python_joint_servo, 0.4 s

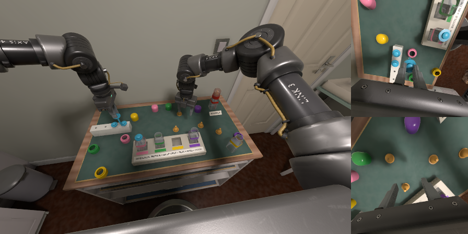R joints 106 8 -126 78 -60 19 13, 607 -137 135, 4 -3 -100, -52 -85 1, 61. L joints 115 26 -118 96 -71 20 -112, 555 225 225, 1 0 -100, -100 1 -1, 18. Torso joints 753. Base. Camera 128 -10 637, 66 -9 -75, -14 -99 0
right.servo_j([1.846, 0.137, -2.204, 1.370, -1.052, 0.330, 0.218])
right.gripper.move(0.061)
left.servo_j([2.007, 0.447, -2.054, 1.682, -1.242, 0.350, -1.954])
left.gripper.move(0.018)
torso.move(0.753)
base.move(0.000, 0.000, 0.000)

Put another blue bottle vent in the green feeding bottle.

right.servo_j([1.656, -0.052, -2.290, 0.766, -1.015, 0.487, -0.671])
left.servo_j([2.060, 0.256, -1.937, 1.824, -1.219, 0.396, -1.601])
left.gripper.move(0.013)
torso.move(0.749)
